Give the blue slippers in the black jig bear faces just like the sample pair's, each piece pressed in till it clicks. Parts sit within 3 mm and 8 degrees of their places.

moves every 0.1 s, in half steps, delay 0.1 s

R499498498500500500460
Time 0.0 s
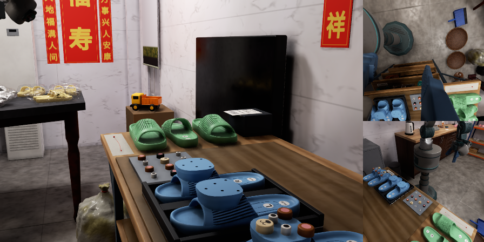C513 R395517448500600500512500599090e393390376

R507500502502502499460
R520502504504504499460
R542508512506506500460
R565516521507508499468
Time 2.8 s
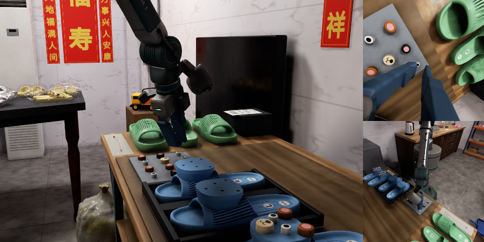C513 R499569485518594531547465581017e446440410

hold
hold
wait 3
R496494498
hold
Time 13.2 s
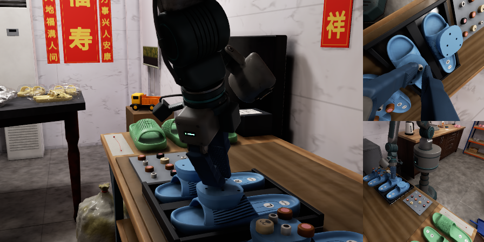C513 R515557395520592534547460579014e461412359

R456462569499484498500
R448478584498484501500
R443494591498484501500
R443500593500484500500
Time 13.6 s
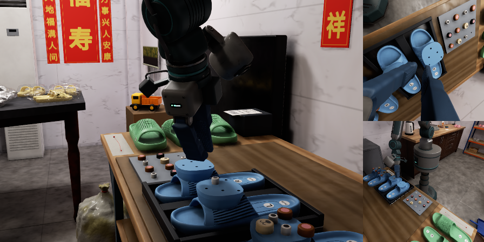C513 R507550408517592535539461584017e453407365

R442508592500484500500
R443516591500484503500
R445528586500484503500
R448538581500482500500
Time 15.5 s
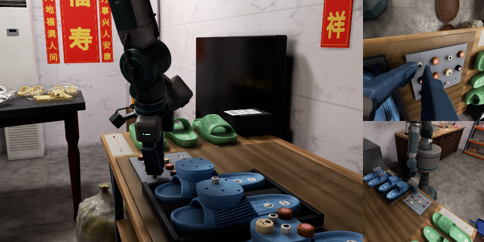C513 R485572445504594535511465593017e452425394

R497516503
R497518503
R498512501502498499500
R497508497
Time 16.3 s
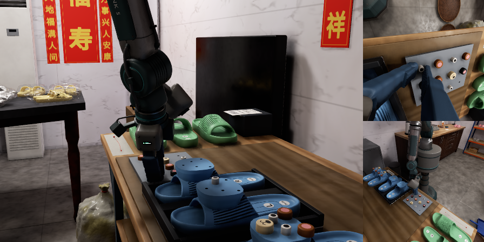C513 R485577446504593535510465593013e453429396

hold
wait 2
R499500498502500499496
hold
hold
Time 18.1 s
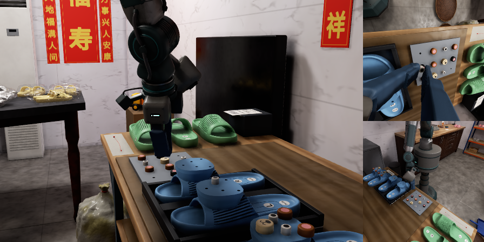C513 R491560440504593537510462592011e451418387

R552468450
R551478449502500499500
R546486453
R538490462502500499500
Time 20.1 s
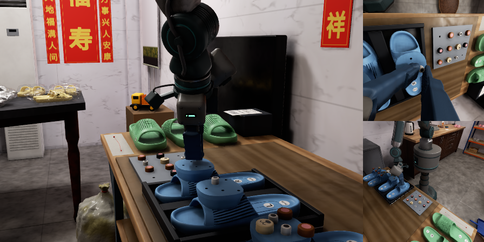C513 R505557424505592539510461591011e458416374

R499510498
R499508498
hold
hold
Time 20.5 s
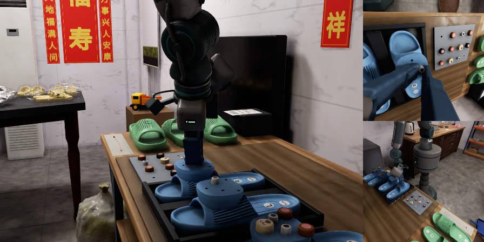C513 R506560424504592539510461591011e459418374

hold
R497514500
R497526500
R497528500
hold
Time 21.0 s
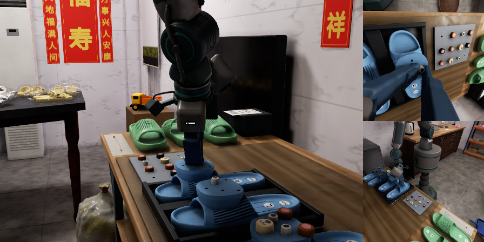C513 R506560424505592540510460591010e460419375

R497526500501502502500
hold
hold
R497510500
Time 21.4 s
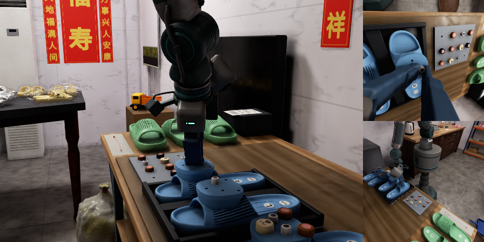C513 R506560424505592540510460591010e460419375

R496498498
R496494498
R497494500502500499503
hold
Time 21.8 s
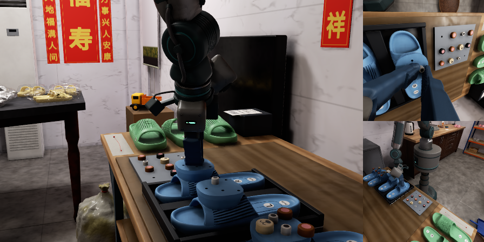C513 R506560424504592539510461591010e460419375

hold
hold
hold
hold
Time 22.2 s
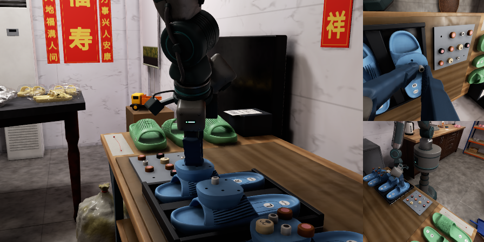C513 R505560424505592540510460591013e459418375

hold
R497484497
R496470501
R480460520496494493500
R464464541491486484512
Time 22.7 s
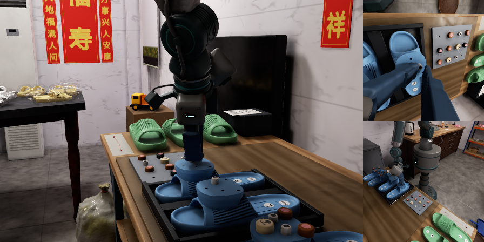C513 R505556425505592539510460591013e458416374

R452474557488482476500
R451488563487480472500
R451498563488480471500
R453506559491480471500
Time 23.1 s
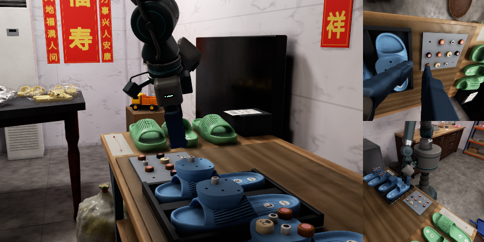C513 R496552437516593532491469595025e447411381

R464506544496486480500
R478506527498492488500
R486506515498494491500
R488506513499494493500
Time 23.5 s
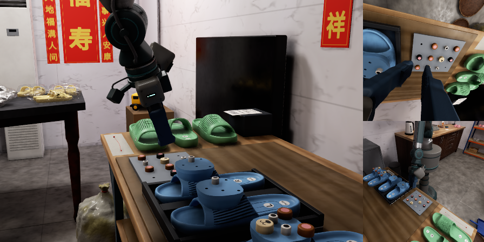C513 R490554445526592531479474594025e441412389

R483506517501494492500
R484506519502494493500
R482510518501494492500
R477524528502490487500
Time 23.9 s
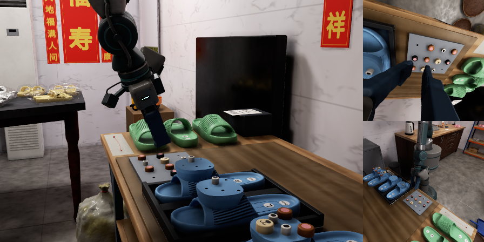C513 R487556449529591531473477594025e438414393

R467540539503486482500
R470548539504486480500
R481542527504488480500
R492530512505492485500
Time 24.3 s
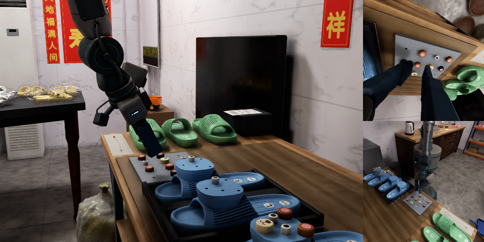C513 R482565457537586535463479590025e436420401

R495518504507494489500
R496510501
R497504500503498497500
hold
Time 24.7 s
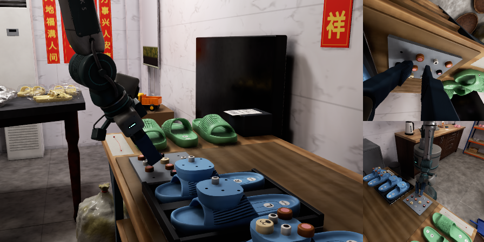C513 R481569458541582539458479588025e437425406

hold
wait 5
R501508502
R504518502
R504522502
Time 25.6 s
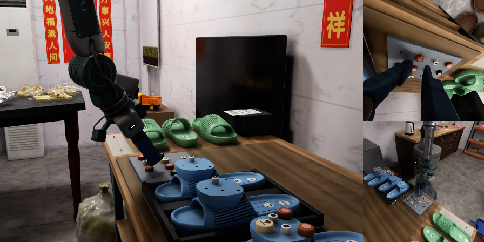C513 R482570458541582539458479588025e437426406

R501516502
R499512498
R497506497502500499497
R497502497
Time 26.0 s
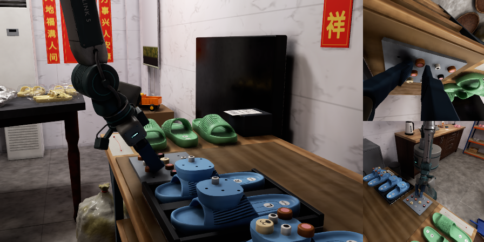C513 R482574459541582539458479588025e439430408

R497500497
hold
hold
R499496498500500500492
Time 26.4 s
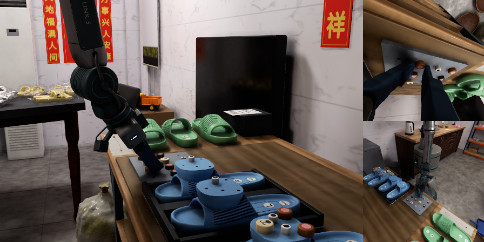C513 R482575458542582540458479588022e439431409

hold
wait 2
R499498498500500500496
hold
hold
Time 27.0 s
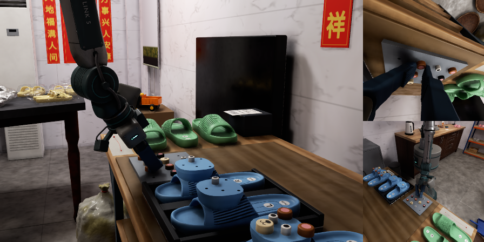C513 R482575458542582540458479588018e439431408

hold
R497482497
R499466496
R505442485
R516428473
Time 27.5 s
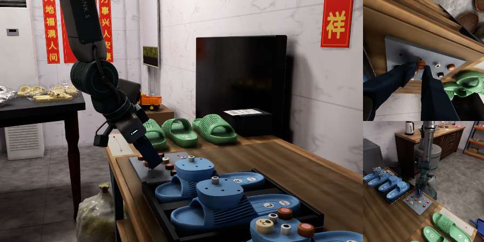C513 R483571458542582540458479588018e438428407

R528426455
R536436440
R544448428
R547458423
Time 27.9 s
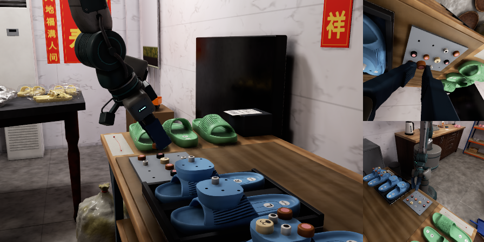C513 R489557448541582540457479588018e439417396

R550468420500502500500
R550474420
R552482419
R553486418500500500500
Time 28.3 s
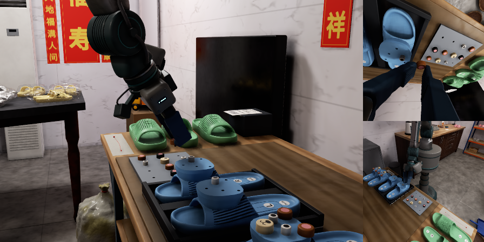C513 R500551432541582540458478588018e444410383

R553492418
R552496416
R549502419
R547506423500500500500
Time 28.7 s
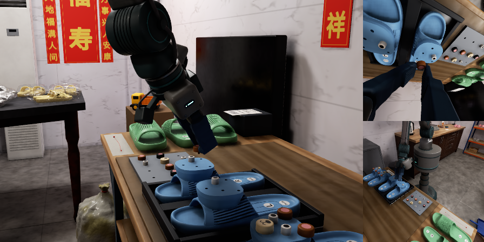C513 R511550415541582540458478588018e451409372

R539510438
R531510453
R518508469
R510508481
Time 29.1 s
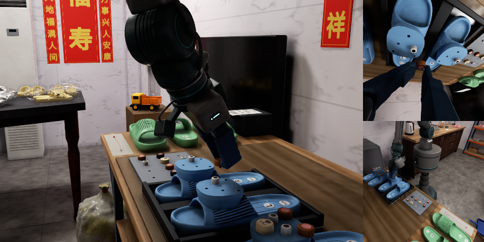C513 R519552403541582541458478588018e458411363

R504506489
hold
R497500497
hold
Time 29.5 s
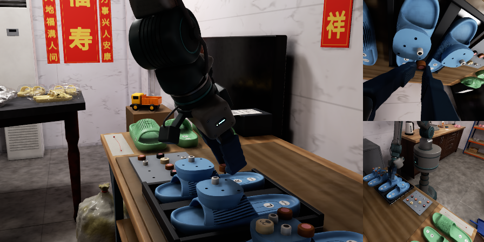C513 R520554401541582540458478588018e460412362

hold
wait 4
R502502499
R503506500
R502510499
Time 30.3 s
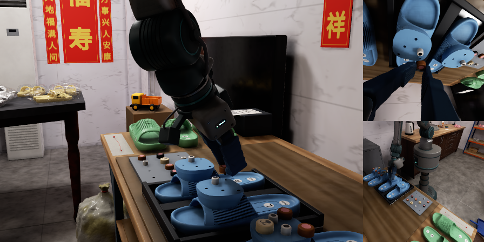C513 R520555401541582540458478588018e460413362

R499510498502500499500
R499508498
R499506498
R499504498
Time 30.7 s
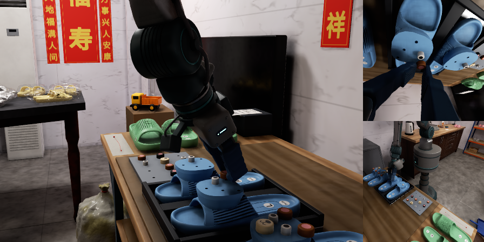C513 R521557401541581541458477588018e462415363

hold
hold
R499512498
R500526500
R499526498
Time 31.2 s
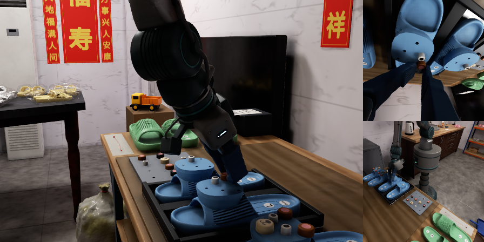C513 R521558401541581541458477588018e463416363

hold
R500524500
hold
R500522500
R497508500
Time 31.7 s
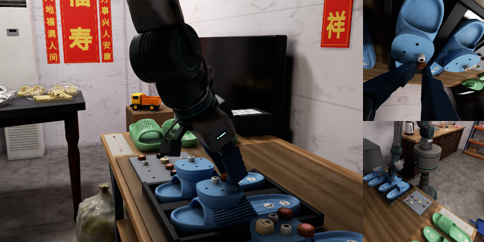C513 R521558401542581541458478588018e463417363

R497496500
R496494498
hold
R495494497
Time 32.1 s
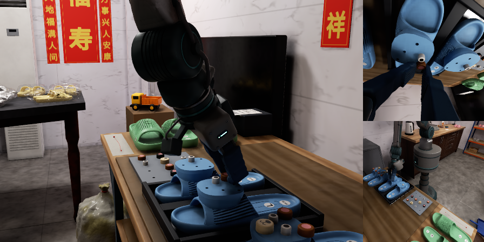C513 R521558401541581541458478588018e463416363

R495494497500502500510
R497496497500502500504
R499496498500500500500
hold
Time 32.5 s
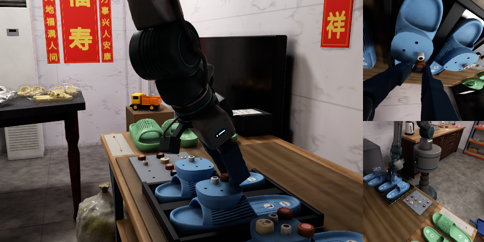C513 R520557401542581540458477588027e462415363

R499500498
hold
hold
hold
R499484498
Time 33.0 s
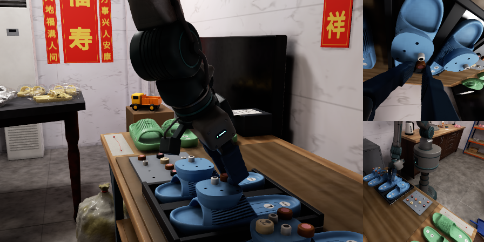C513 R520558401541582541458477588022e462415363

R495470504500498500500
R482464528500490500500
R467466560500482500506
R458476586499478498500
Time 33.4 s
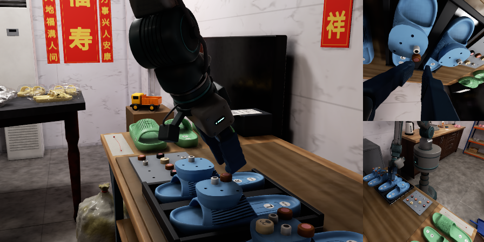C513 R518553405539582542454477586022e459412363

R454484597500478497500
R451492600500478497500
R450496598500476500500
R450502598500476500500
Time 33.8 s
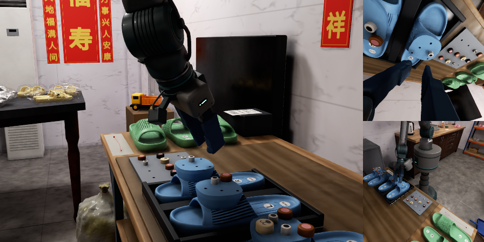C513 R509550425534581547441479578028e453411372

R451506600502476499500
R450512598502478499500
R450516598500478497500
R451522597500476497500
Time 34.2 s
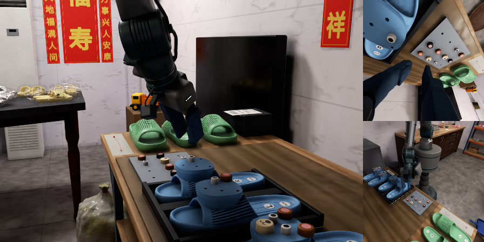C513 R500552446526582552429480567028e449414383

R453530593502476499500
R458538583502476499500
R463542571502478499500
R470542552502480499500
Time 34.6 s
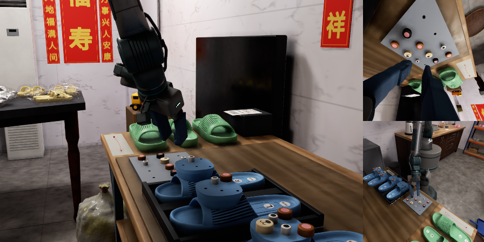C513 R491560465518581555418481554028e447422394

R479538534502482499500
R489528518502484499500
R492518506500488500500
R496508501
